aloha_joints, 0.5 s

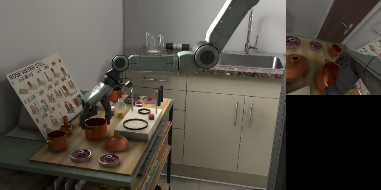R joints -15 22 67 21 -57 -35, 672 237 925, 1 1 -100, 73 69 2, 56, tips 19 5 149, 19 108 150, 8 52 80, -14 49 71. Torso joints 838. Base. Camera 173 1445 1504, 23 -91 -33, -97 -24 1
[-0.258, 0.392, 1.177, 0.358, -0.998, -0.606, 0.49, 0.019, 0.005, 0.149, 0.019, 0.108, 0.150, 0.008, 0.052, 0.080, -0.014, 0.049, 0.071, 0.838, 0.000, 0.000, 0.000]

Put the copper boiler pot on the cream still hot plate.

[-0.282, 0.325, 1.403, 0.237, -1.105, -0.385, 0.36, 0.022, 0.046, 0.144, 0.023, 0.066, 0.145, 0.008, 0.053, 0.076, -0.014, 0.051, 0.067, 0.838, 0.000, 0.000, 0.000]
